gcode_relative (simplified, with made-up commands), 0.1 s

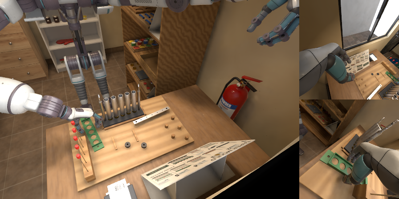R 536 -80 45, 16 3 -99, -15 99 1, 65, tips 22 16 154, 33 102 155, 9 101 155. L 808 542 596, -26 -47 -85, -96 20 18, 42, tips 22 -27 153, 30 -89 155, 6 -89 154. Base. Camera 1145 -17 807, -63 32 -71, 41 91 4

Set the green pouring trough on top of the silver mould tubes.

T1 G91 G1 X0.1 Y0.1 Z-2.7 A0.0 B0.0 C0.0 S54.5
T1 M100 (middle) 0.0 -1.0 0.0
